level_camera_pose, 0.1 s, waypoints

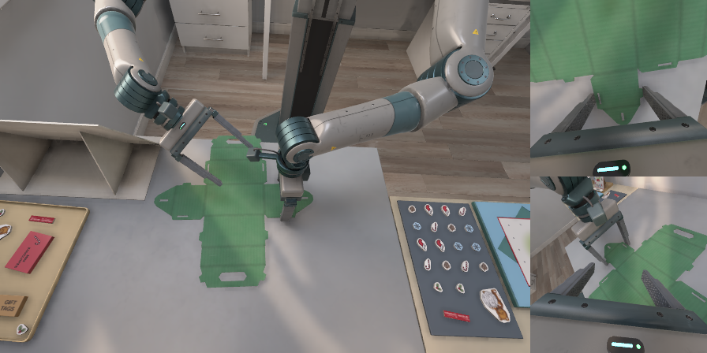R -62 533 341, 72 64 -26, -62 44 -65, 111. L 76 630 292, 0 100 0, -3 0 100, 112. Base. Camera 644, 3 87 49, 100 -4 0
R484633335572564474438544435111 L519658323500600500497500600112 B500500500

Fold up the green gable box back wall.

R490643326 L537657321499600500510500599108
